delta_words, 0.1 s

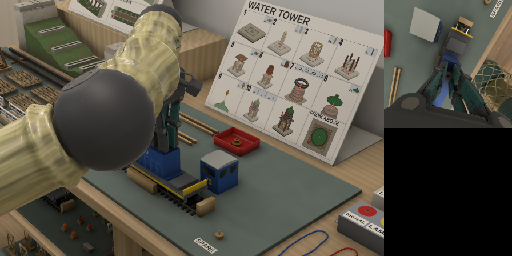R -63 610 1126, 0 100 0, -68 0 -73, 14. Camera 734, 0 46 89, 100 1 0

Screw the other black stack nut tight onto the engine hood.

R near 1 tipnear 1 cw 26 close 14
